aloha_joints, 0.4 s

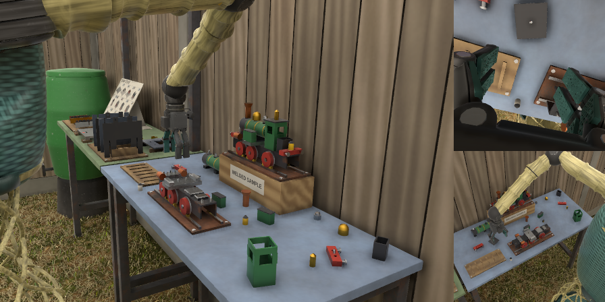R joints 101 4 52 89 -75 -54 -89, 710 148 115, 0 -1 -100, -26 -97 1, 88. Torso joints 792. Base. Camera -166 -903 484, 71 65 -26, 68 -73 2
[1.769, 0.062, 0.911, 1.551, -1.308, -0.951, -1.546, 0.78, 0.792, 0.000, 0.000, 0.000]

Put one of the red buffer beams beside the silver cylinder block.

[1.652, -0.070, 0.951, 1.229, -1.251, -1.023, -1.714, 0.78, 0.792, 0.000, 0.000, 0.000]
